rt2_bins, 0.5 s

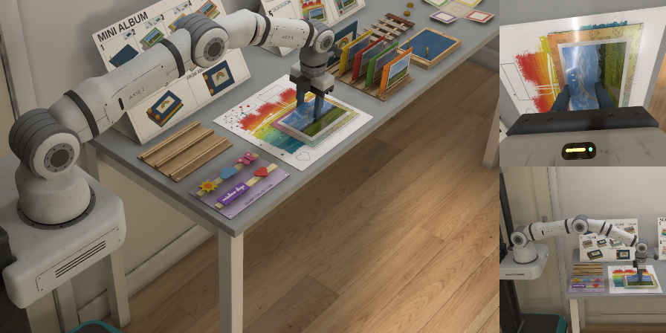R 798 -72 27, -1 4 -100, 5 -100 -4, 47. Base. Camera -566 -1176 1286, 55 53 -64, 70 -71 1

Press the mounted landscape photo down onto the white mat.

0 128 132 125 128 128 128 147 128 128 128
